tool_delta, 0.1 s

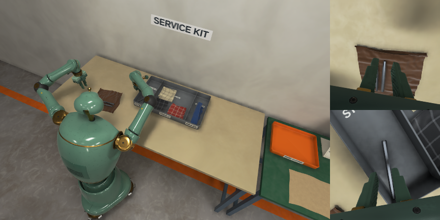R -124 1183 1127, 18 97 16, 72 -2 -70, 25. L -589 1135 1115, 12 99 -5, 42 0 91, 23. Base. Camera 1287, 5 78 62, 100 -7 0

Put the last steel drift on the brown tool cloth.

R502505513498500507500 L500500500 B500500500
